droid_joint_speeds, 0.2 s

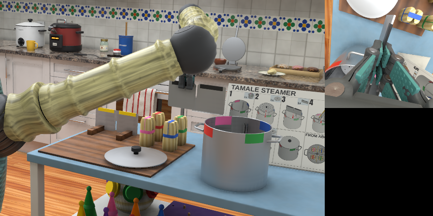R joints 130 51 65 95 -65 -95 -63, 735 -322 293, 1 1 -100, 97 23 1, 2. Torso joints 485. Camera -543 -1225 566, 77 60 -23, 63 -78 5

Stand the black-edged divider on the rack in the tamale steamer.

[0.03, 0.27, -0.06, -0.10, -0.14, -0.12, -0.33, 1.00, 0.003]
